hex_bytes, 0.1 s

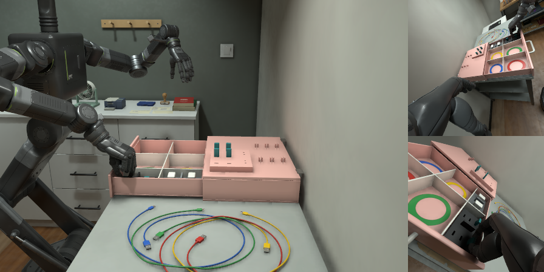R -246 460 1011, 4 100 -2, 100 -4 -3, 4, tips 15 33 124, 16 59 125, 6 45 63, -10 43 56, -22 42 51. L -116 238 1584, 0 100 0, -53 0 85, 96, tips 15 12 123, 21 -106 124, 4 -106 125, -13 -107 122, -28 -104 102. Base. Camera 1324, 0 31 95, 100 0 0

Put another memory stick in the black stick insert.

8087FB7FA800800800FFF8008008008008008008008008008008008008008008007FE7FB801800800800000800800800800800800800800800800800800800800800800800800
